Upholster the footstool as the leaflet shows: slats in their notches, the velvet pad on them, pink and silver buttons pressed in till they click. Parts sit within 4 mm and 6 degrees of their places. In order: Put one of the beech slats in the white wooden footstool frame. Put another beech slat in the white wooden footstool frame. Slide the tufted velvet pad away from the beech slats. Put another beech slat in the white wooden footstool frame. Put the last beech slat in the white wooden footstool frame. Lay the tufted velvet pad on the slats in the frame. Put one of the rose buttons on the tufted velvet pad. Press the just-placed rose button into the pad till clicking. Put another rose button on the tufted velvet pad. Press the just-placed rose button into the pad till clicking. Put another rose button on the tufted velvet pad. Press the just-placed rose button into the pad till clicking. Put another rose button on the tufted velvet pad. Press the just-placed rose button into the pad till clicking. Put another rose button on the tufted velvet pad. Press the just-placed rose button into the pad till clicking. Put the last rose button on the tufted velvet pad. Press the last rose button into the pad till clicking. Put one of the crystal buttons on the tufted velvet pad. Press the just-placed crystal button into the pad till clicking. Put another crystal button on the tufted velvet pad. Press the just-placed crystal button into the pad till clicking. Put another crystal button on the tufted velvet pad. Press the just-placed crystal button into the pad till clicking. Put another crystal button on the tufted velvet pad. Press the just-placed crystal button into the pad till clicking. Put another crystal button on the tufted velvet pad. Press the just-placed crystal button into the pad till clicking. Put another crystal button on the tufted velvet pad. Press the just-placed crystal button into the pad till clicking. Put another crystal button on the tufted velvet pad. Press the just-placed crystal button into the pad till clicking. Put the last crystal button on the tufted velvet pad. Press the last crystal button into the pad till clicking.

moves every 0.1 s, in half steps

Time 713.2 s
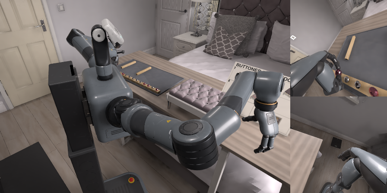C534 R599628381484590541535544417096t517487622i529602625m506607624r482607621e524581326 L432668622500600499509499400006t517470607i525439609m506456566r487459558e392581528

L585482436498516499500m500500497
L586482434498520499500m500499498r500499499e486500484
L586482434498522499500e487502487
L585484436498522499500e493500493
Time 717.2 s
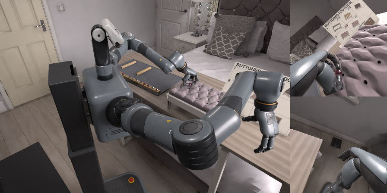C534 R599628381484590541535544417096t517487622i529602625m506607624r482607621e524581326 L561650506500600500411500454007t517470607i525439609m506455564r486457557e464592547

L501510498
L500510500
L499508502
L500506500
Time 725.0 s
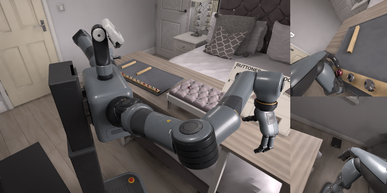C534 R599628381484590541535544417096t517487622i529602625m506607624r482607621e524581326 L420683630500600499512499401015t517475608i526432609m506456575r487460566e398584535

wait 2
L500504500
hold
Lt500498500i500502500
Lt500495500i500505500
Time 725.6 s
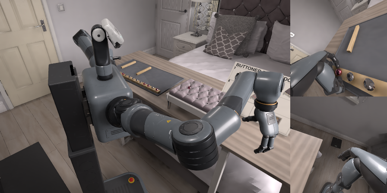C534 R599628381484590541535544417096t517487622i529602625m506607624r482607621e524581326 L420684630500600499512499401013t517475607i526433609m506456575r487460566e398585535

hold
Li500505500
Li500499500
Lt500502500i500501500
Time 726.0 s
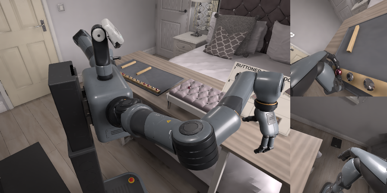C534 R599628381484590541535544417096t517487622i529602625m506607624r482607621e524581326 L420684630500600499512499401008t517471607i525437608m506456575r487460566e398585535

Lt501499499i500503499m500500498r500500499
Lt501496498i500506497m500500497r500500497
Lt501495498i500506497m500500497
L500488500t500494498i499507498m500500497r500500497
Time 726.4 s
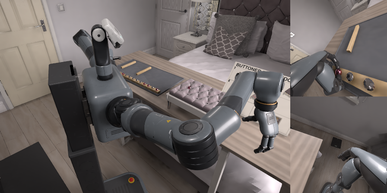C534 R599628381484590541535544417096t517487622i529602625m506607624r482607621e524581326 L420684630500600499512499401007t518471606i525438608m506456572r487460563e398585535

L501468498m500500497r500500497
L514450490t501494499m500500497
L531444475t501493498i499507497m500500497r500500497e470490469
L555450459e470494469
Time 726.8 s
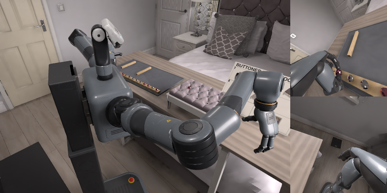C534 R599628381484590541535544417096t517487622i529602625m506607624r482607621e524581326 L425673626500600499512499401006t517470607i525439609m506456568r487460560e394582530

L574462445i500508497m500500497r500499497
L581472441498506499500
L584478440498512499500
L585480438500514500500t502493498i499508496m500499498r500499499
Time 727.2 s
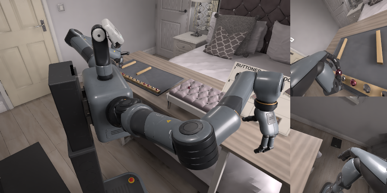C534 R599628381484590541535544417096t517487622i529602625m506607624r482607621e524581326 L443667613500600499506499400006t516470607i525439609m506456565r487459558e390581526

L586480437501516498500
L585482438498518499500e495504497
L583482437498520499500
L585482436498522499500
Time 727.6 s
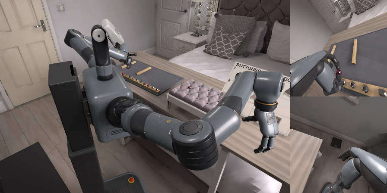C534 R599628381484590541535544417096t517487622i529602625m506607624r482607621e524581326 L461662598500600500492500400006t516470607i525439609m506455564r487458557e389581525

L585482438498522499500t502494498i499507496r500499499
L585482438498524499500i499506496
L583482437500524500500t502495499i500506497
L583482437500524500500t502496499i500505497
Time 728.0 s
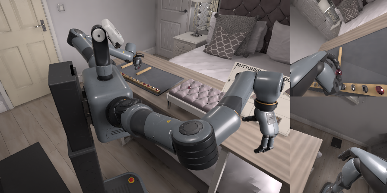C534 R599628381484590541535544417096t517487622i529602625m506607624r482607621e524581326 L480658584499600500474500403007t517471607i525439609m506455564r486457556e392581528

L583482437498524499500t501497500i499504498r500500501
L583482437498524499500t501496499
L585482436500526500500t501497499m500500501r500501501
L583482437500526500500t501496499r500501501
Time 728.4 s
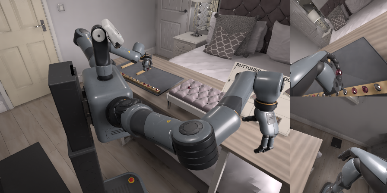C534 R599628381484590541535544417096t517487622i529602625m506607624r482607621e524581326 L498654570499600500456499410007t517471608i525439609m506455564r486458557e398582534

L582482436498526499500
L580482432498526499500m500500501r500500501
L579482430501526498500
L576482427501524498500
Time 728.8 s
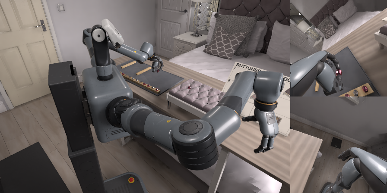C534 R599628381484590541535544417096t517487622i529602625m506607624r482607621e524581326 L515650555500600500439500421007t517471608i525439609m506455565r487458558e409584542

L574482426498524499500
L572482425498524499500
L572482425500524500500e573504523
L573484424500522500500
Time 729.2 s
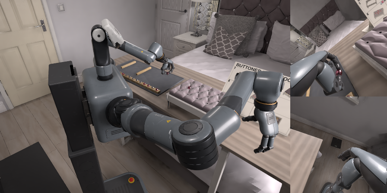C534 R599628381484590541535544417096t517487622i529602625m506607624r482607621e524581326 L531646538499600500426499433007t517471608i525439609m506455565r487458558e423587548

L573482424501522498500
L573484424501520498500
L573484424500520500500
L572486425498518499500
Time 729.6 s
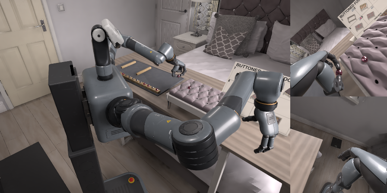C534 R599628381484590541535544417096t517487622i529602625m506607624r482607621e524581326 L547643521499600500416499445007t517471608i525439609m506455565r487458558e443587550

L573488424499518497500e590500489
L573494424501514498500
L572498422500510500500t501495498i500505497
L569504426t501494498m500500499r500500499
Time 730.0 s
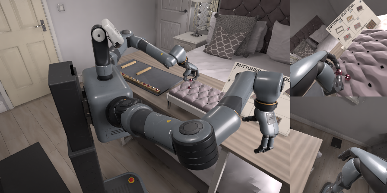C534 R599628381484590541535544417096t517487622i529602625m506607624r482607621e524581326 L563642504499600500412499453007t517471608i525439609m506455565r487458558e464588546

L565512433499502497500t501495498
L545526453t501494498m500500498e558510473
L521536475i499506497r500499499
L505526492t501493497i499507496
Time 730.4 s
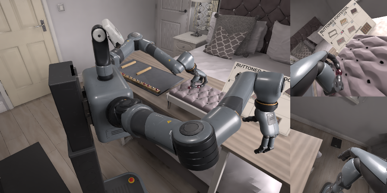C534 R599629381484590541535544417096t517487622i529602625m506607624r482607621e524581326 L572648495500600500411499454007t517471608i525439609m506455563r486457557e477591541

L500512500
Lt502493498
hold
hold
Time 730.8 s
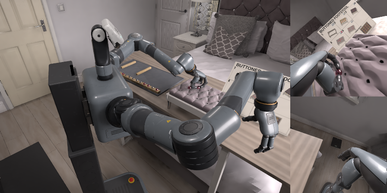C534 R599628381484590541535544417096t517487622i529602625m506607624r482607621e524581326 L572649495500600500411500454007t517471607i525439609m506455563r486457557e478592541

L501500498
L502504497502500501500
L504506493
L505506492
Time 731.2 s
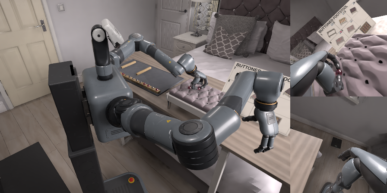C534 R599628381484590541535544417096t517487622i529602625m506607624r482607621e524581326 L573650494500600500411500454007t517471607i525439609m506455563r486457557e479592540

L503508495
L499510497
L498510499
L500508500
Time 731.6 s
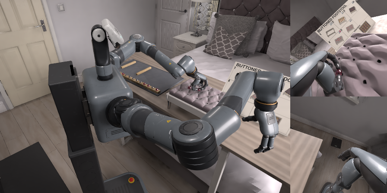C534 R599628381484590541535544417096t517487622i529602625m506607624r482607621e524581326 L573652494500600500411500454007t517471607i525439609m506455563r486457557e480593540

L500506500
L500506500
L500508500
L500508500
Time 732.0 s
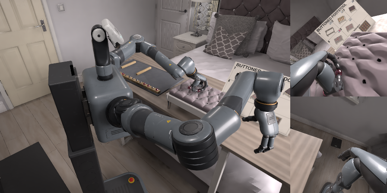C534 R599628381484590541535544417096t517487622i529602625m506607624r482607621e524581326 L573653494500600500411500454007t517471607i525439609m506455563r486457557e480594540

hold
L498502499
hold
hold
L499500502t501495498i499506497
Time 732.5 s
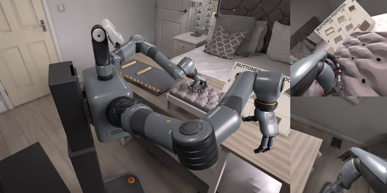C534 R599628381484590541535544417096t517487622i529602625m506607624r482607621e524581326 L573654494500600500411500454007t517471607i525439609m506455563r486457557e480594540

L499502502t501498500i500503499
L500504500t500501500i500499500
Lt500501500
Lt500502500i500498500
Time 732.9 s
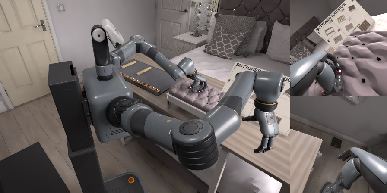C534 R599628381484590541535544417096t517487622i529602625m506607624r482607621e524581326 L573654494500600500411500454009t517472608i525438609m506455563r486457557e480595540

L500498500t500502500i500498500
L500488500t500505500i500495500m500500501
L502478501t500503500i500495500m500501505r500502504
L508482505t500501500m500500506r500501505
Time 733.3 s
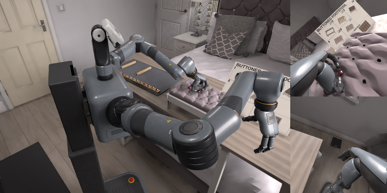C534 R599628381484590541535544417096t517487622i529602625m506607624r482607621e524581326 L573652494500600500411500454015t517476608i526433609m506456565r486457558e480594540

L517490514m500500506r500501505
L521500516m500500506r500501505
L520506513m500500505r500501504
L512516508r500501504
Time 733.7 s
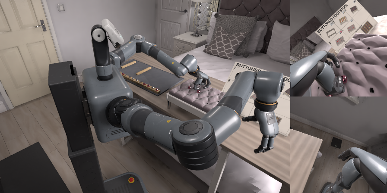C534 R599628381484590541535544417096t517487622i529602625m506607624r482607621e524581326 L577651497499600500411500454015t517476608i526432609m506456573r487459564e481594539

L502522504m500500502e503506499
L499522502e499502502
hold
hold
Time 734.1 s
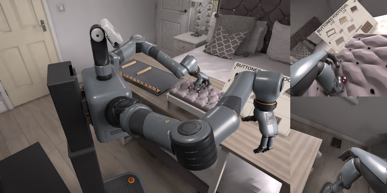C534 R598628381484590541535544417096t517487622i529602625m506607624r482607621e524581326 L577652496500600500411500454014t517475606i526432609m506456575r487460567e481594539

L501498506t501501502
L496476509502500501500
L476460525
L449456546
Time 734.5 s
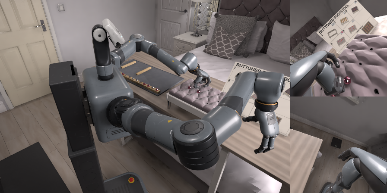C534 R599629381484590541535544417096t517487622i529602625m506607624r482607621e524581326 L576648499499600500411500454015t518475608i526432609m506456575r487460567e478592540

L428472563500496500500
L423488572500492500500t499500500e411486535
L422500576500486500500e408486528
L422504576499482502500e408490521
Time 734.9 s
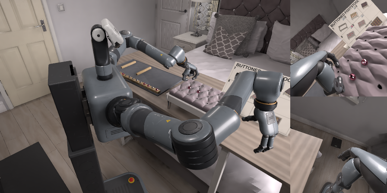C534 R598628381484590541535544417096t517487622i529602625m506607624r482607621e524581326 L559644514500600501414501449015t517476608i526432609m506456575r487460567e459589548

L422508573499480502500e409494515
L420510572500478500500e412494507
L419512574500476500500
L422516573499474502500
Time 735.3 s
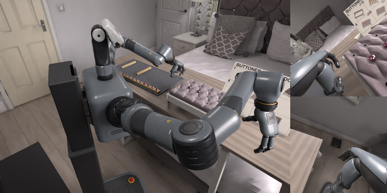C534 R599628381484590541535544417096t517487622i529602625m506607624r482607621e524581326 L544646529501600500422501437015t517476608i526432609m506456575r487460567e439588550

L422518573501474503500
L422516573501474503500
L422516573500472500500
L422518573500472500500
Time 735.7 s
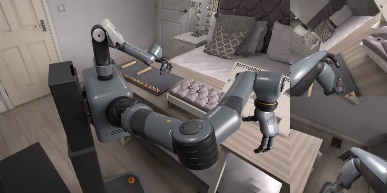C534 R599628381484590541535544417096t517487622i529602625m506607624r482607621e524581326 L525650547500600500439500421015t517476608i526432609m506456575r487460567e421587547

L420518572501472503500
L420518572501470503500
L419518569500470500500
L418518568500472500500
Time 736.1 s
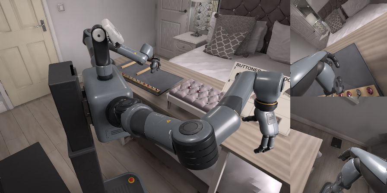C534 R599628381484590541535544417096t517487622i529602625m506607624r482607621e524581326 L510654561500600500455500411015t517476608i526432609m506456575r487460567e407584541

L414518563500472500500e450494467
L413516561500472500500e452496467
L413516561502474501500
L412520559502474501500
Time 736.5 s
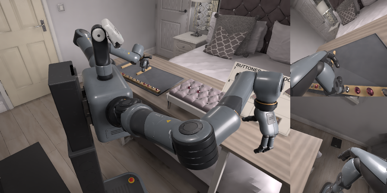C534 R598628381484590541535544417096t517487622i529602625m506607624r482607621e524581326 L488658577500600500478500403015t517476608i526432609m506456575r487460567e397583533

L410520558500476500500
L410518558500478500500
L410518558502478501500
L411518557502480501500e483498479
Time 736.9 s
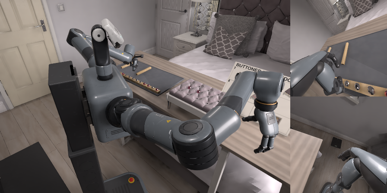C534 R599628381484590541535544417096t517487622i529602625m506607624r482607621e524581326 L471662588500600500493500400015t517476608i526432609m506456575r487460567e391580527

L411520557499482502500e483502482
L413522558500486500500
L415526554500492500500
L421530549
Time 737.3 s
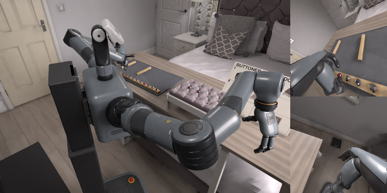C534 R599628381484590541535544417096t517487622i529602625m506607624r482607621e524581326 L452667601500600500506500400015t517476608i526432609m506456575r487460567e389580524

L446540532
L473544516
L491530506
hold
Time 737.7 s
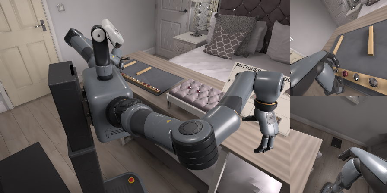C534 R599628381484590541535544417096t517487622i529602625m506607624r482607621e524581326 L442675608500600500506500400015t517475608i526432609m506456575r487460567e390581525

hold
hold
L500500500
L502504501
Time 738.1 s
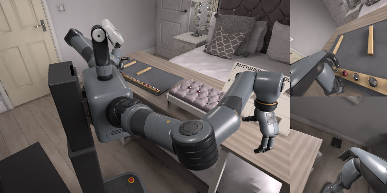C534 R599628381484590541535544417096t517487622i529602625m506607624r482607621e524581326 L442675608500600500506500400015t517476608i526432609m506456575r487460567e390581526

L507516504
L507528507
L506532506499498502500
L502528501
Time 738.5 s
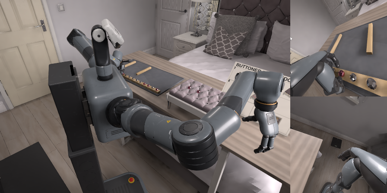C534 R599628381484590541535544417096t517487622i529602625m506607624r482607621e524581326 L443681609500600500507500400015t517475608i526432609m506456575r487460567e393582529

L500522500500500500500
L501516498
L499508497
L498508499t501500500
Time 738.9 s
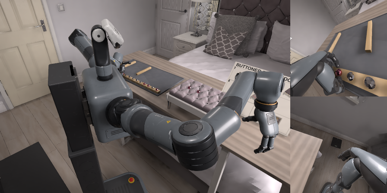C534 R599628381484590541535544417096t517487622i529602625m506607624r482607621e524581326 L443683609500600500507500400014t517475607i526432609m506456575r487460567e394583531

hold
Lt501501501
Lt501498501i500502501
Lt500496501i499504501
hold
Lt500497500i500505500
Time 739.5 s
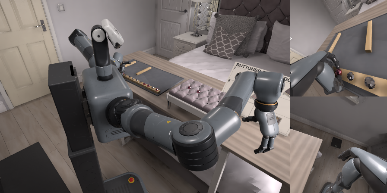C534 R599628381484590541535544417096t517487622i529602625m506607624r482607621e524581326 L443683609500600500507500400010t517472607i526435609m506456575r487460567e394583531

Lt500498500i499505500
Lt500498500i500500501
Lt500501500i500501500
Lt501498499i500503498m500500498r500500498
Lt501496498i500507497m500500497r500500497
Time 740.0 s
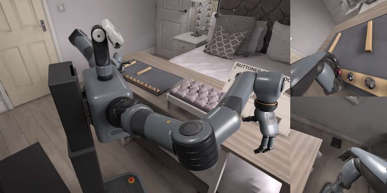C534 R599628381484590541535544417096t517487622i529602625m506607624r482607621e524581326 L443683609500600500507500400008t517471607i525437608m506456575r487460566e394583531

Lt501495498m500500497
L500502500t501494499i500506498m500500497r500500497
L500488500m500500497r500500497
L501472498t501494499i500506498m500500497r500500497
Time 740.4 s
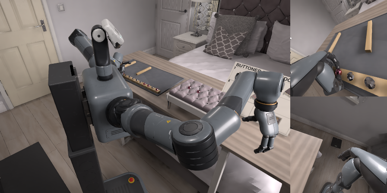C534 R599628381484590541535544417096t517487622i529602625m506607624r482607621e524581326 L443683609500600500507500400007t517470607i525438608m506456570r487460562e394582530

L514452490t501493498i499507497m500500497r500500497e481492478
L531440477e481496478
L557446460m500500497r500499497e489498488
L576458449500502500500
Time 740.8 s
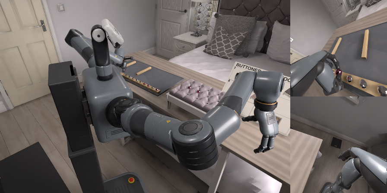C534 R598628381484590541535544417096t517487622i529602625m506607624r482607621e524581326 L450671604500600500507500400006t517470607i525439608m506456567r487459559e390581526

L585468446500508500500m500500497r500499498
L587474442500514500500
L588476441500516500500
L587476439500518500500m500499499r500499499
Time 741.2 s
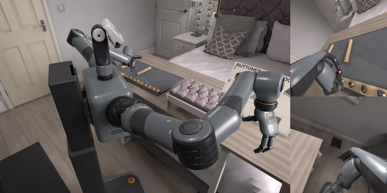C534 R599628381484590541535544417096t517487622i529602625m506607624r482607621e524581326 L467666592500600500499500400006t517470607i525439608m506456564r487458557e392581529

L587478439498522499500
L588478441498524499500
L588478441500524500500
L586478441500524500500
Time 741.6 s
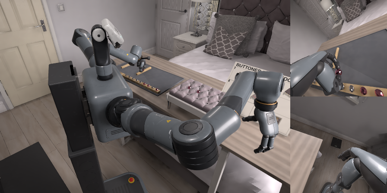C534 R599628381484590541535544417096t517487622i529602625m506607624r482607621e524581326 L488660577500600501481500402007t517470607i525439608m506455564r486457556e398583534

L587478439498526499500
L585478438498526499500
L586478437500526500500
L585478438500526500500
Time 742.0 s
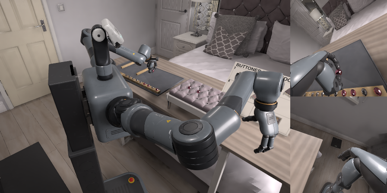C534 R599628381484590541535544417096t517487622i529602625m506607624r482607621e524581326 L507655563500600500462500408007t517470607i525439608m506455564r486457556e408585541

L583478437498528499500
L583478437500528500500
L583478437501528498500
L583478437498526499500e571502520
